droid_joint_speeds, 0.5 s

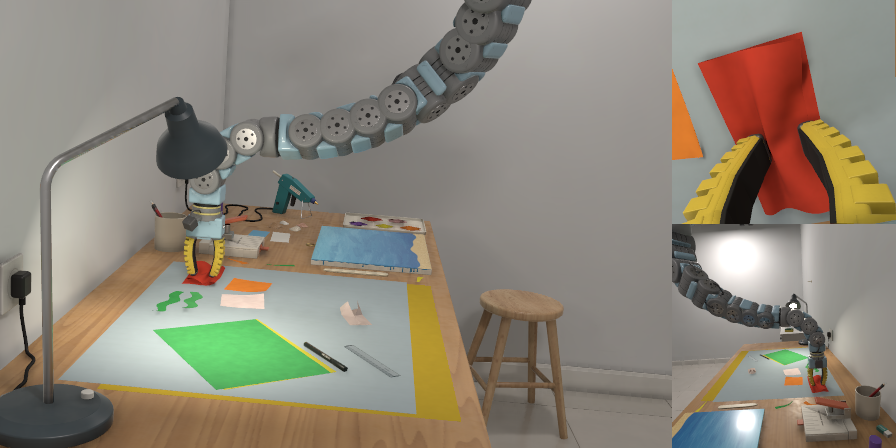R joints -2 14 -18 9 -26 -28 86, 620 299 8, 0 0 -100, 82 58 0, 29. Torso joints 347. Base. Camera -758 1704 555, 57 -79 -21, -80 -60 8

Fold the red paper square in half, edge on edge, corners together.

[0.00, -0.01, 0.00, 0.02, -0.01, -0.01, -0.02, 0.80, 0.000, 0.000, 0.000, 0.000]
